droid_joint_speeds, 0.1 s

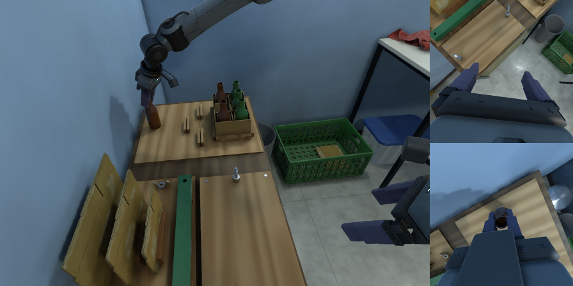R joints 30 25 6 36 -11 -51 43, 570 -585 119, 25 -28 -93, -75 -67 0, 25. L joints 46 49 -77 96 -46 -4 -145, 446 144 214, 10 -55 -83, -99 -10 -5, 94. Torso joints 696. Base. Camera 759 192 593, -37 -63 -68, -83 56 -7

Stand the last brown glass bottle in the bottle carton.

[-0.26, 0.03, 0.20, 0.71, -0.19, -0.48, 0.12, 1.00, 0.00, -0.01, 0.00, 0.00, 0.00, 0.00, 0.00, 0.00, 0.000, 0.000, 0.000, 0.00]
